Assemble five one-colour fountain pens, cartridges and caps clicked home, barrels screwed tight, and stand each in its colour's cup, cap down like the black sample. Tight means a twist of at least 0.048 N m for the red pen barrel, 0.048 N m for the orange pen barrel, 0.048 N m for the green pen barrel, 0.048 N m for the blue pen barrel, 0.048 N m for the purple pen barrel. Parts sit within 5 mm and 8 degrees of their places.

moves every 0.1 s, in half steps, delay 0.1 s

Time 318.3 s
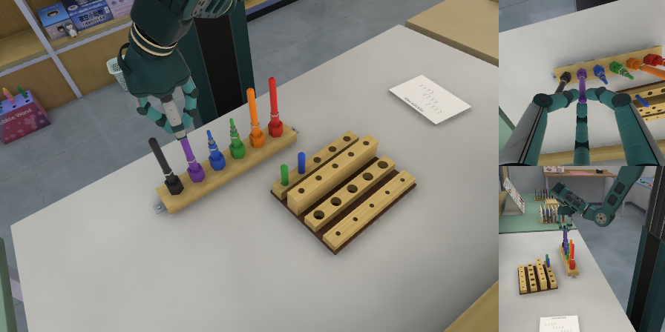C550 R458592353500600500599500485014t500486652i514508652m486508653e481556413

Ri503502500
Rt500497500i501501500m498501500
Rt500498501i500500501
Rt500498501
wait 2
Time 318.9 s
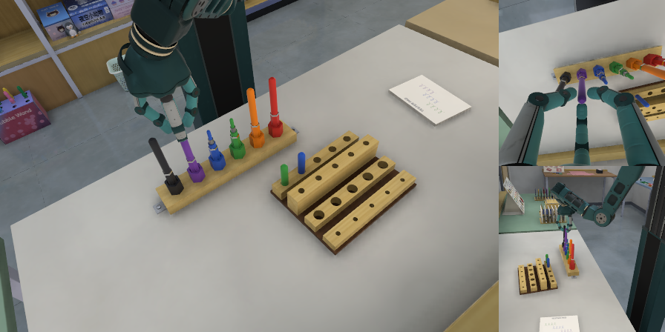C550 R458592353500600500599500485021t500481653i516509652m483510652e481556413

R500500500500454500500
R500498500500416500500
R501494502498436501500i501500500
R501488502498476501500
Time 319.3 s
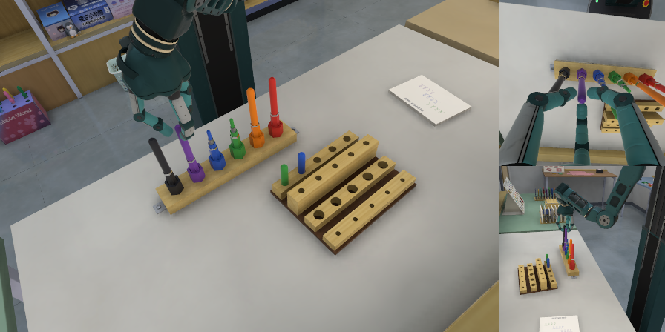C550 R458591353500600500597500524021t500481653i516509652m483510652e481558419

R503470498
R513454495500498500500
R541460490
R566480487500496500500
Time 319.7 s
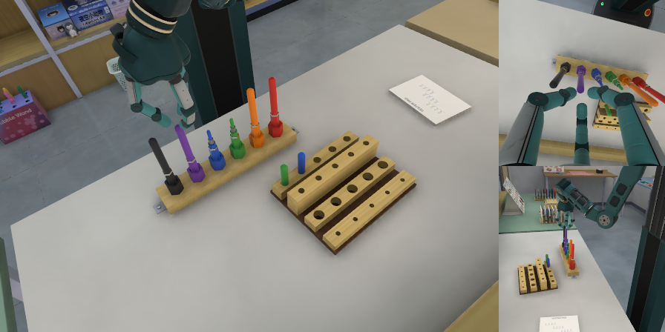C550 R462584352500600500596500526022t500481653i517510652m483510652e482557416

R583506484500494500500
R589526483500494500500
R589536483500494500500
R587538482500494500500
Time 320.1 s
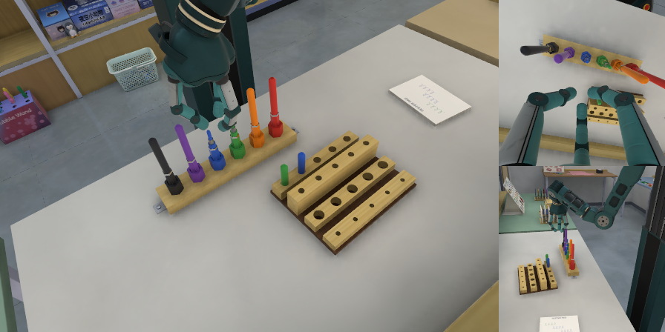C550 R481588349499600500595501531022t500481653i517510652m483510652e488556415

R582542483499496498500
R577544486501496497500
R567550489501496497500
R556552489499496498500
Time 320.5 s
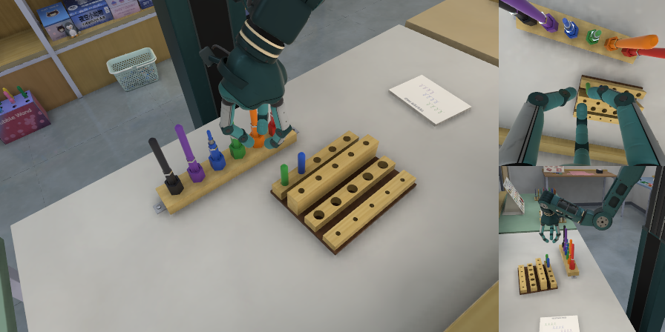C550 R497598346500600500594500534022t500481653i517510652m483510652e494555413

R537552492
R521546497
R509530499500498500500
R500514500
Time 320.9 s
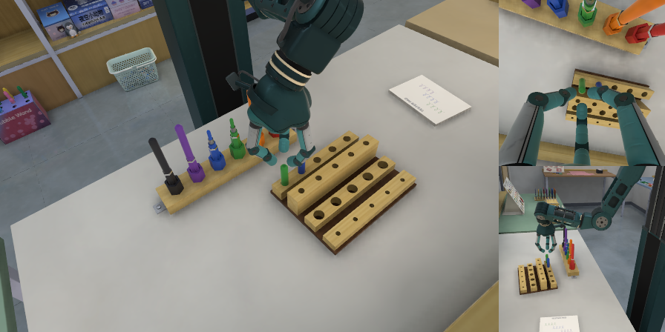C550 R503607345500600500594500535022t500481653i517510652m483510652e496555413

R498504501
R498504501
R500502500
hold
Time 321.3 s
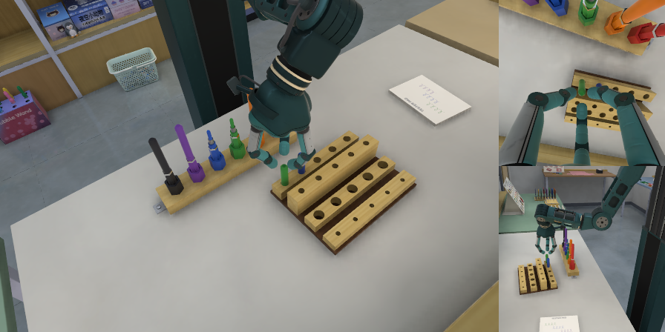C550 R502608345500600500593500536022t500481653i517510652m483510652e496555413

hold
R500510500
R500520500
R500528500
R500528500t500503500i498499500m502499500
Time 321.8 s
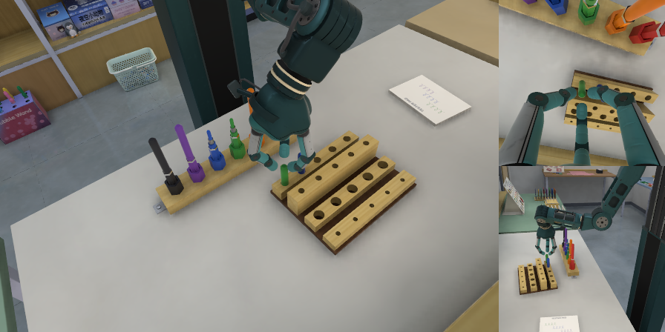C550 R502611345500600500593500536022t500481653i517510652m483510652e496555413

R500520500t500505500i496498500m504498500
R500510500t500505500i496498500
Rt500505500i496497500m504498500
Rt500505500i496497500m504498500
